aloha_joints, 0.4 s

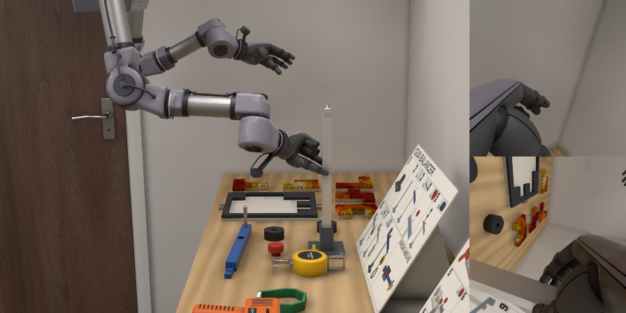R joints 5 19 80 80 -47 -144, 560 -286 213, 87 1 -50, -1 100 -1, 24, tips 15 27 124, 22 65 125, 5 65 125, -12 43 55, -28 40 51. L joints -17 8 135 149 57 -86, 464 261 414, 81 -13 -58, -31 -93 -22, 96, tips 15 12 123, 26 -105 124, 5 -106 125, -16 -106 122, -40 -102 103. Torso joints 727. Base. Camera 479 -2003 650, -8 97 -23, 100 7 -3
[-0.302, 0.148, 2.350, 2.598, 1.000, -1.500, 1.00, 0.015, 0.012, 0.123, 0.026, -0.105, 0.124, 0.005, -0.106, 0.125, -0.016, -0.106, 0.122, -0.040, -0.102, 0.103, 0.093, 0.332, 1.401, 1.400, -0.828, -2.511, 0.24, 0.015, 0.027, 0.124, 0.022, 0.065, 0.125, 0.005, 0.065, 0.125, -0.012, 0.043, 0.055, -0.028, 0.040, 0.051, 0.727, 0.000, 0.000, 0.000]

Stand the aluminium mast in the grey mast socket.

[-0.302, 0.148, 2.350, 2.598, 1.000, -1.500, 1.00, 0.015, 0.012, 0.123, 0.026, -0.105, 0.124, 0.005, -0.106, 0.125, -0.016, -0.106, 0.122, -0.040, -0.102, 0.103, 0.131, 0.314, 1.264, 1.468, -0.820, -2.653, 0.09, 0.020, 0.065, 0.106, 0.020, 0.045, 0.118, 0.005, 0.046, 0.116, -0.012, 0.042, 0.056, -0.027, 0.040, 0.051, 0.727, 0.000, 0.000, 0.000]
